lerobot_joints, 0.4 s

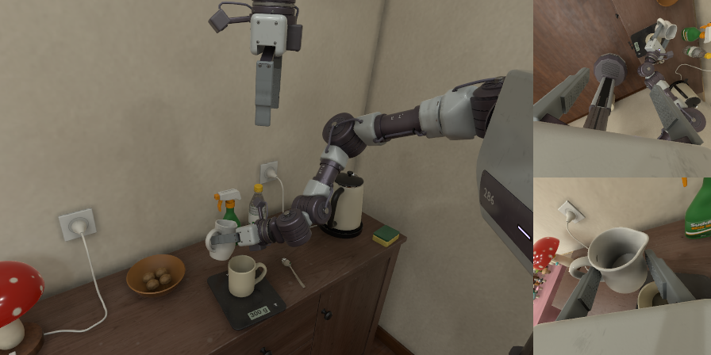R joints 65 37 -121 92 29 -68 -60, 646 -260 193, 86 -24 -44, -41 -85 -33, 72. L joints 150 -16 -146 73 -16 74 -159, 511 -66 620, 0 0 -100, 0 -100 0, 104. Torso joints 921. Camera 443 465 754, 11 -89 -44, -99 -14 5
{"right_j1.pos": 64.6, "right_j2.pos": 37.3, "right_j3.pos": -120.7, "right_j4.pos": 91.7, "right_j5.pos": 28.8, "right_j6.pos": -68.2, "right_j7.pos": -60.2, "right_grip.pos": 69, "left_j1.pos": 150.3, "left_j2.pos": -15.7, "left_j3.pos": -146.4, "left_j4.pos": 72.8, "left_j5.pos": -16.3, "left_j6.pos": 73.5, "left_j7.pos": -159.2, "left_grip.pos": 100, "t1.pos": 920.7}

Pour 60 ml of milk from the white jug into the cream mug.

{"right_j1.pos": 60.4, "right_j2.pos": 36.1, "right_j3.pos": -124.4, "right_j4.pos": 97.3, "right_j5.pos": 50.4, "right_j6.pos": -56.6, "right_j7.pos": -76.2, "right_grip.pos": 54, "left_j1.pos": 150.3, "left_j2.pos": -15.8, "left_j3.pos": -146.3, "left_j4.pos": 72.8, "left_j5.pos": -16.4, "left_j6.pos": 73.5, "left_j7.pos": -159.2, "left_grip.pos": 100, "t1.pos": 921.2}
